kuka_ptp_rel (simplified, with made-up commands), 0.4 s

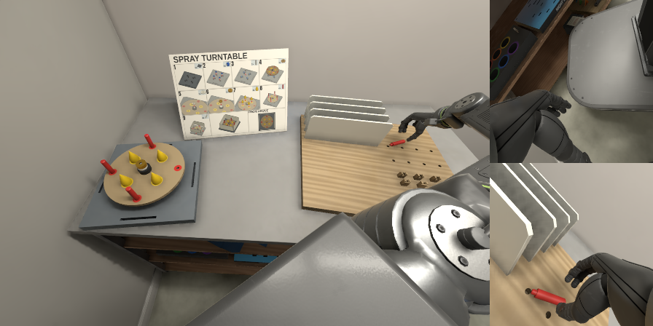R joints 100 104 -121 47 127 -41 -39, 238 -809 890, 0 0 -100, 84 -54 0, 31, tips 12 17 105, 20 61 105, 5 62 105, -9 34 55, -18 33 50. L joints 13 35 -106 61 -12 -19 64, 110 257 432, -30 35 -89, -57 68 47, 81, tips 13 10 103, 18 -89 104, 3 -90 105, -11 -90 102, -24 -88 86. Torso joints 712. Base. Head -32 52. Camera 114 -42 1376, 52 -33 -79, -53 -85 0

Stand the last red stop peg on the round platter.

R: PTP_REL {A1 8.71, A2 -2.44, A3 -15.97, A4 -4.02, A5 10.35, A6 3.31, A7 -7.23}
R: GRIP(31.3)
